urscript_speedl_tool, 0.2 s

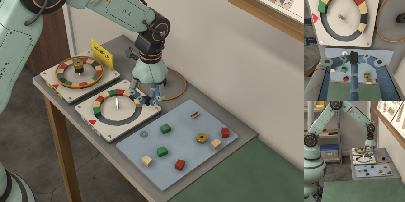R -12 895 939, -3 100 -2, 98 3 21, 16, tips 0 -19 146, 15 9 146, -11 6 143. Base. Camera 1002, 0 69 72, 100 1 0

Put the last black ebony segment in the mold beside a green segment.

speedl(in_tool([0.064, -0.255, 0.062, 0.17, -0.08, 0.00]), a=5)
rq_move(252)
set_thumb([0.000, 0.000, 0.000])
set_index([0.000, 0.000, 0.000])
set_middle([0.000, 0.000, 0.000])
set_base([0.000, 0.000, 0.00])
